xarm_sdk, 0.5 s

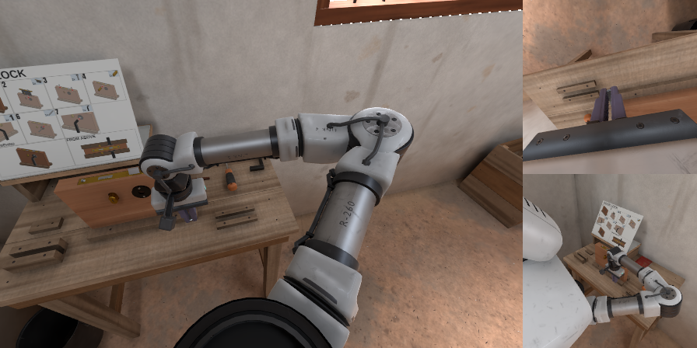R 589 146 140, 9 1 -100, -18 98 -1, 7. Base. Camera 250 -7 642, 68 -6 -73, -9 -100 0
arm.set_servo_cartesian([589.0, 145.7, 139.8, -179.6, 5.1, -169.9])
arm.set_gripper_position(53)
base.move(0.0, 0.0, 0.0)

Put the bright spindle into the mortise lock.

arm.set_servo_cartesian([583.8, 214.3, 205.4, -179.8, 5.1, -170.0])
arm.set_gripper_position(3)
base.move(0.1, 0.1, 0.0)
